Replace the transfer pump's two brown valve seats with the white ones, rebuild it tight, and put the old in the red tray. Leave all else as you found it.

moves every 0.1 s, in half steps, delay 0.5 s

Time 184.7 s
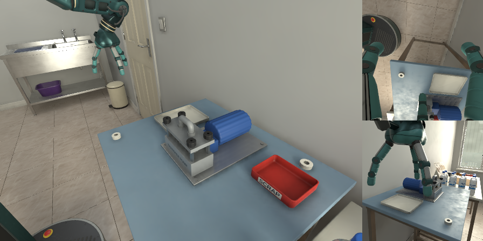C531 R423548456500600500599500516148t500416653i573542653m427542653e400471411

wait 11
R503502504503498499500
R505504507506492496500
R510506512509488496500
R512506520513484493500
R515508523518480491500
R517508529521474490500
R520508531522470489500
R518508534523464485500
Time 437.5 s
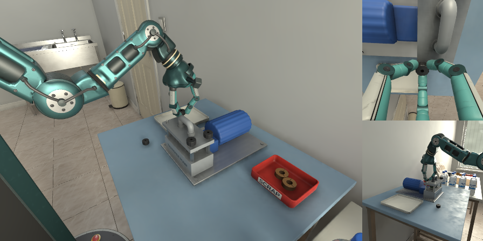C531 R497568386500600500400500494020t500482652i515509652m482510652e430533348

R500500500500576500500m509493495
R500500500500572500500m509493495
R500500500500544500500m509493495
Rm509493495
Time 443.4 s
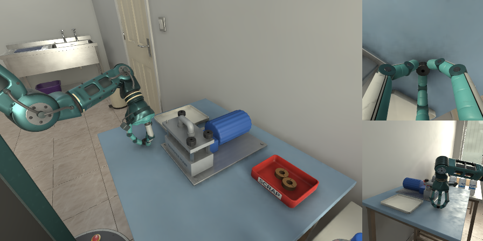C531 R461599388500600500431500573020t500483653i516509653m483510652e411541347

R533432488500466500500
R537446485500464500500
R537456485500464500500
R536460487500464500500
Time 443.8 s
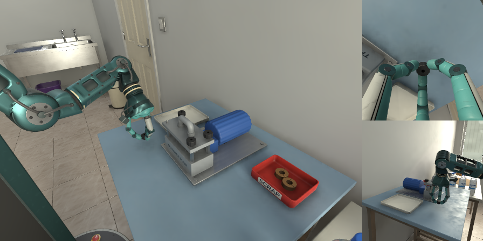C531 R462590387500600500429500571020t500483652i516509653m483510652e411540347

R536462487500462500500
R534462486500462500500
R534462486500464500500
R536466487501464498500
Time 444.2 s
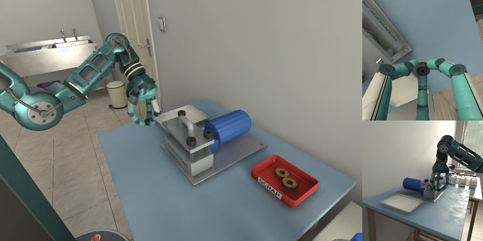C531 R469574385500600500415500552020t500483652i516509653m483510652e414540347

R534474486501466498500
R526492489500472500500
R519510494500480500500
R509512496
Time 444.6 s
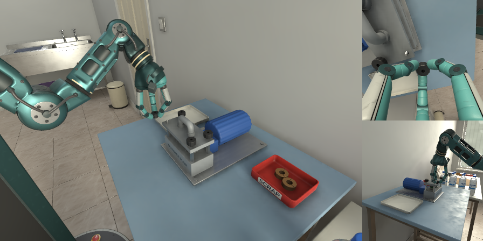C531 R477566382499600500403499526020t500483652i516509653m483510652e418539346

R501504498500498500500
hold
hold
R502512501
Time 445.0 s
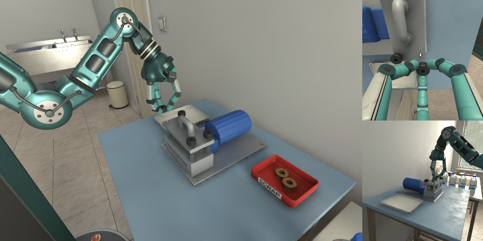C531 R484561379500600500400500501020t500483652i516509653m483510652e423538344

R503524499
R503526499
R500522500
R500516500
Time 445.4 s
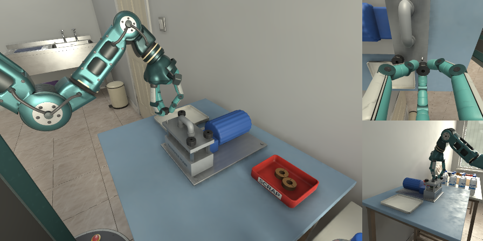C531 R485562379500600500400500497020t500483652i516509653m483510652e423538344

R500512500
R500510500
R500508500500504500500
R500504500500532500500
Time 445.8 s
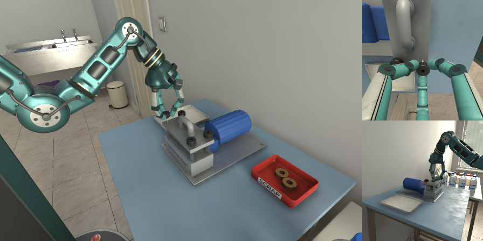C531 R485566379500600500400500497020t500483652i516509653m483510652e422539343

R500502500500560500500
R499502502500574500500
R499500502500576500500
R499500502500576500500
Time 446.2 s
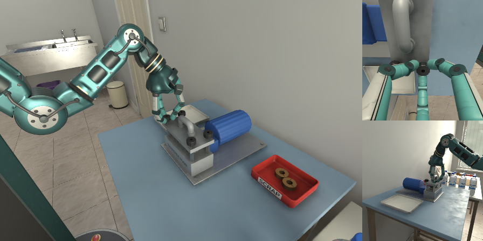C531 R485569379500600500400500497020t500483652i516509653m483510652e421539342

R502500501497572501500
R502500501497544501500
R501500503500514500500
hold
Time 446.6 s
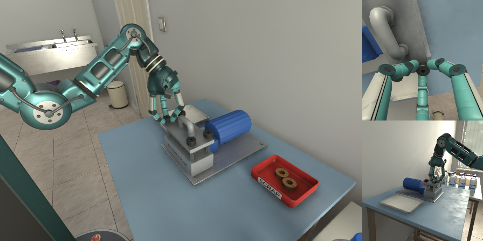C531 R485570379500600501406500534020t500483652i516509652m483510652e422537346

R502500501
Rt500508497i489495495m511494495
R501500503500500500500t500503499i496498498m504498498
Rt500499500i501500500m499500500
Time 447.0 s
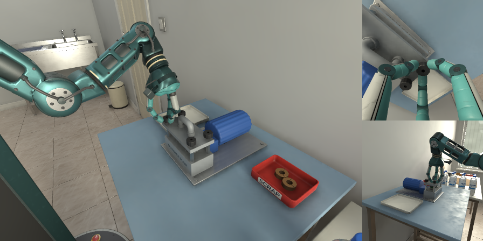C531 R485570379500600500433500574020t500483652i516509653m483510652e427533351

Rt500499500m499501500
Rt500498500i501501500m498501500
Rt500498500i502501500m498501500
Rt500494500i505503500m495503500
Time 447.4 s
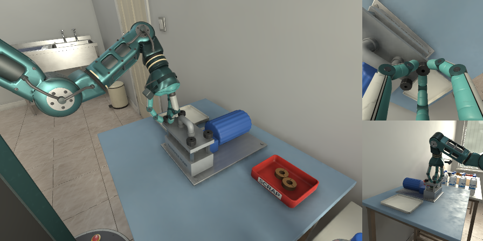C531 R485569379500600500433500574020t500483652i516509653m483510652e427533351

Rt500494499i505503499m497502500
Ri503502500
Rt500498500
R499498497
R501490498
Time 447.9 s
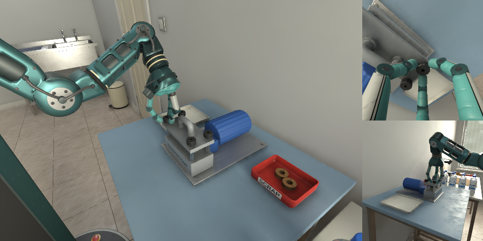C531 R485570379500600500433500574026t500480653i519511653m481511653e427533351

R500478500
R500466500
R500464500
R500478500
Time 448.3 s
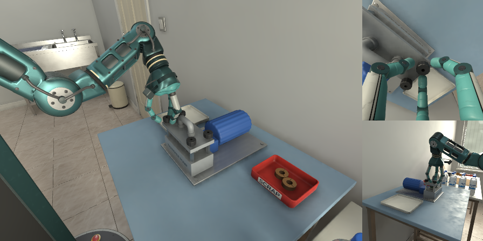C531 R485569379500600500433500574035t500474652i523513653m478513653e427533351

R498492499
hold
R500500500
Rt500498500i502501500m497501500
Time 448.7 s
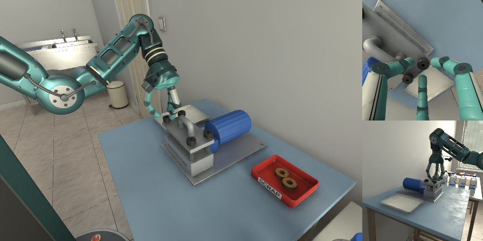C531 R486564379500600500433500574035t500474653i523513653m478513653e428532352

R500492500500496500500t500492500i506504500m493504500
R500484500500490500500t500487500i511506500m488507500
R500482500500482500500t500484500i514508500m485509500
R498486499500478500500t500483500i516509500m484509500
R491486500500478500500t500482500i517510500m484509500
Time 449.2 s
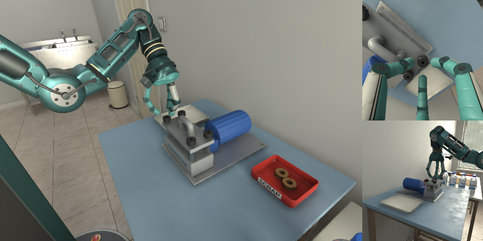C531 R485562379500600500433500574035t500474653i523513653m478513653e429532352

R483486503500482500500t500482500i517510500m484510500
R479492502500486500500t500487499i512507499m487507499
R476498503500488500500i507504499
R476502503500490500500t500497500m497502500
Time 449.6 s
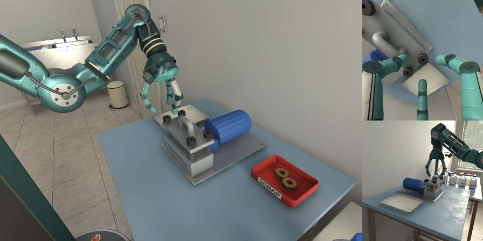C531 R485559379500600500426500567063t500459653i534520653m465520653e429532352

R476506503500490500500
R476506503500488500500
R476506503500486500500
R476508503499482502500
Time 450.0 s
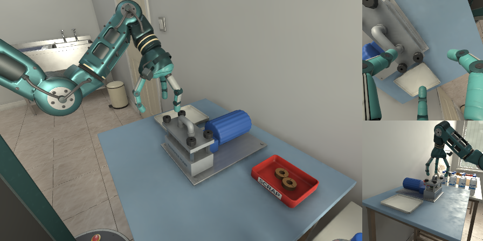C531 R482557379500600500418500557104t500439652i552530653m448530653e426533351

R477508506500478500500
R476508503500478500500
R476508503500478500500
R476508503502478501500
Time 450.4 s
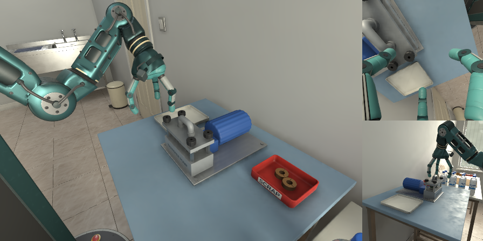C531 R476558380500600500413500550108t500437653i554531652m446531653e422536350

R476508503502478501500
R478510504500478500500
R479514502500480500500
R480516503500482500500
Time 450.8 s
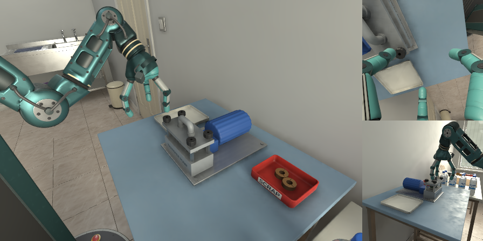C531 R471560381500600500406500535108t500437653i554531652m446531653e418538348

R483518503500484500500
R487520503500488500500
R491524500500492500500
R496526500
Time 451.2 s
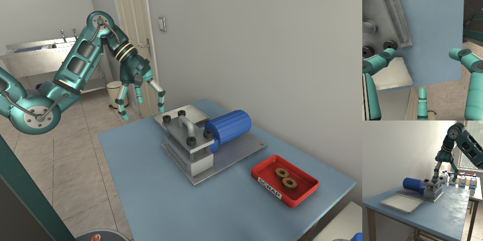C531 R466562382500600500402500519108t500437653i554531652m446531653e413541345

R502524501
R509514505
R514502507
hold
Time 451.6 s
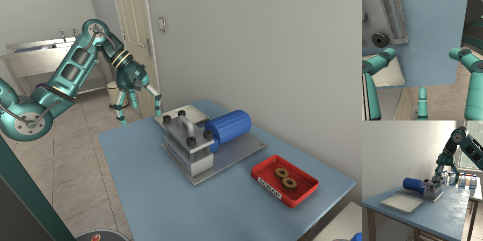C531 R462566382500600500400500508108t500437653i554531652m446531653e409543341

R504500502
hold
hold
hold
